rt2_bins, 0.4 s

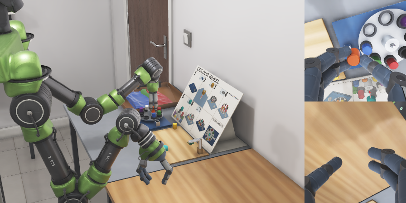R 446 -324 142, 9 1 -100, -77 64 -7, 40, tips 0 -29 145, 12 27 146, -12 28 147. L 680 312 109, 0 -2 -100, 33 94 -2, 11, tips 0 14 146, 12 -15 147, -12 -13 147. Base. Camera 15 -1468 972, 32 86 -40, 93 -36 -2

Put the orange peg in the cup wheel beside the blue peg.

0 128 128 128 128 128 128 175 128 128 128 128 128 128 128 128 128 115 150 110 128 127 129 255 128 128 128 128 128 128 128 128 128 128 128 128
